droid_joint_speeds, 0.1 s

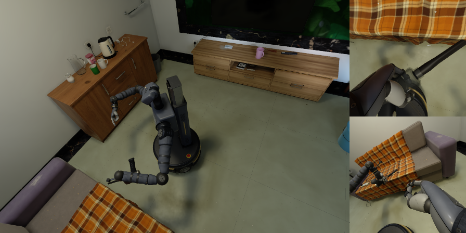R joints 50 64 -39 111 121 -64 34, 441 -153 726, -48 72 -49, 87 46 -17, 0, tips 32 78 95, 29 110 122, 5 40 64, -10 37 59, -22 37 55. L joints 42 61 -33 97 84 -104 114, 476 326 568, -10 -76 -64, 3 -64 76, 16, tips 16 -27 123, 22 -63 125, 4 -53 125, -13 -58 121, -27 -72 109. Torso joints 318. Base. Camera 63 1023 1961, -7 -63 -77, -95 29 -15

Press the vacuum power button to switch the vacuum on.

[0.00, 0.00, 0.00, 0.00, 0.00, 0.00, 0.00, 1.00, 0.000, 0.000, 0.000, 0.000, 0.000, 0.000, 0.000, 0.000, 0.000, 0.000, 0.000, 0.000, 0.000, 0.000, 0.000, 0.00, 0.00, 0.00, 0.00, 0.00, 0.00, 0.00, 0.99, 0.000, 0.000, 0.000, 0.000, 0.000, 0.000, 0.000, 0.000, 0.000, 0.000, 0.000, 0.000, 0.000, 0.000, 0.000, 0.000, 0.263, 0.000, -0.01]
